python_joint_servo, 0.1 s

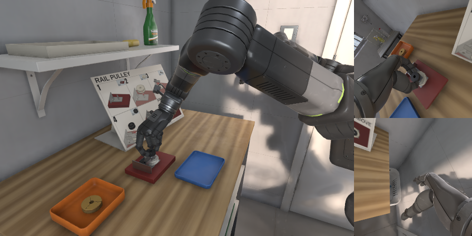R joints 99 28 -65 101 -123 100 -118, 566 -85 184, 0 0 -100, 100 0 0, 96, tips 15 -12 123, 21 106 124, 4 106 125, -13 107 122, -28 104 102. L joints -20 125 9 105 83 -80 129, 434 519 68, 0 -1 -100, 13 -99 0, 24, tips 15 -27 124, 23 -67 125, 6 -66 124, -10 -43 56, -22 -42 51. Torso joints 169. Base. Camera -93 742 419, 79 -48 -39, -52 -86 0
right.servo_j([1.720, 0.481, -1.132, 1.757, -2.145, 1.741, -2.051])
right.gripper.move(0.096)
right.move_thumb(0.015, -0.012, 0.123)
right.move_index(0.021, 0.106, 0.124)
right.move_middle(0.004, 0.106, 0.125)
right.move_ring(-0.013, 0.107, 0.122)
right.move_little(-0.028, 0.104, 0.102)
left.servo_j([-0.355, 2.182, 0.159, 1.834, 1.454, -1.403, 2.260])
left.gripper.move(0.024)
left.move_thumb(0.015, -0.027, 0.124)
left.move_index(0.023, -0.067, 0.125)
left.move_middle(0.006, -0.066, 0.124)
left.move_ring(-0.010, -0.043, 0.056)
left.move_little(-0.022, -0.042, 0.051)
torso.move(0.169)
base.move(0.000, 0.000, 0.000)

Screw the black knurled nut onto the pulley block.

right.servo_j([1.716, 0.481, -1.135, 1.755, -2.149, 1.737, -2.052])
left.servo_j([-0.088, 2.037, -0.045, 1.988, 1.175, -1.196, 1.866])
left.gripper.move(0.009)
left.move_thumb(0.016, -0.039, 0.121)
left.move_index(0.022, -0.061, 0.123)
left.move_middle(0.005, -0.062, 0.123)
left.move_ring(-0.010, -0.043, 0.055)
torso.move(0.170)
base.move(0.000, 0.000, -0.001)
